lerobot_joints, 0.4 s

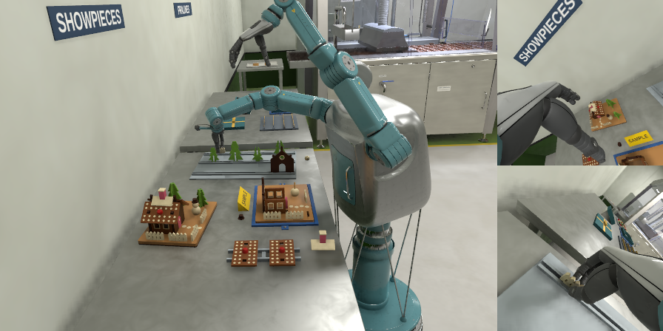R joints 117 47 -122 61 77 -95 119, 576 -533 41, 0 1 -100, -31 -95 -1, 14, tips 15 33 124, 21 61 125, 4 61 125. L joints 160 -20 -47 6 54 -109 25, 496 9 524, 6 0 -100, -100 0 -6, 96, tips 15 12 123, 21 -106 124, 4 -106 125. Torso joints 204. Base. Camera 747 1290 711, -16 -91 -39, -98 20 -6
{"right_j1.pos": 117.1, "right_j2.pos": 47.1, "right_j3.pos": -121.6, "right_j4.pos": 60.8, "right_j5.pos": 76.7, "right_j6.pos": -94.6, "right_j7.pos": 119.2, "right_grip.pos": 14, "right_thumb_x.pos": 15.2, "right_thumb_y.pos": 32.5, "right_thumb_z.pos": 124.3, "right_index_x.pos": 21.4, "right_index_y.pos": 61.3, "right_index_z.pos": 125.3, "right_middle_x.pos": 3.6, "right_middle_y.pos": 61.4, "right_middle_z.pos": 125.0, "left_j1.pos": 159.5, "left_j2.pos": -19.7, "left_j3.pos": -46.8, "left_j4.pos": 6.0, "left_j5.pos": 53.8, "left_j6.pos": -108.8, "left_j7.pos": 25.5, "left_grip.pos": 100, "left_thumb_x.pos": 15.2, "left_thumb_y.pos": 12.0, "left_thumb_z.pos": 123.1, "left_index_x.pos": 21.2, "left_index_y.pos": -105.7, "left_index_z.pos": 124.2, "left_middle_x.pos": 4.1, "left_middle_y.pos": -106.2, "left_middle_z.pos": 125.3, "t1.pos": 203.6, "forward.pos": 0.0, "left.pos": 0.0, "turn_left.pos": 0.0}

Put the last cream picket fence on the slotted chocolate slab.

{"right_j1.pos": 116.9, "right_j2.pos": 47.1, "right_j3.pos": -121.6, "right_j4.pos": 60.7, "right_j5.pos": 76.7, "right_j6.pos": -94.4, "right_j7.pos": 119.2, "right_grip.pos": 4, "right_thumb_x.pos": 15.2, "right_thumb_y.pos": 37.5, "right_thumb_z.pos": 124.3, "right_index_x.pos": 21.4, "right_index_y.pos": 56.3, "right_index_z.pos": 125.3, "right_middle_x.pos": 3.6, "right_middle_y.pos": 56.4, "right_middle_z.pos": 125.0, "left_j1.pos": 159.5, "left_j2.pos": -19.7, "left_j3.pos": -46.8, "left_j4.pos": 6.0, "left_j5.pos": 53.8, "left_j6.pos": -108.8, "left_j7.pos": 25.5, "left_grip.pos": 100, "left_thumb_x.pos": 15.2, "left_thumb_y.pos": 12.0, "left_thumb_z.pos": 123.1, "left_index_x.pos": 21.2, "left_index_y.pos": -105.7, "left_index_z.pos": 124.2, "left_middle_x.pos": 4.1, "left_middle_y.pos": -106.2, "left_middle_z.pos": 125.3, "t1.pos": 203.7, "forward.pos": -0.1, "left.pos": -0.1, "turn_left.pos": 0.0}
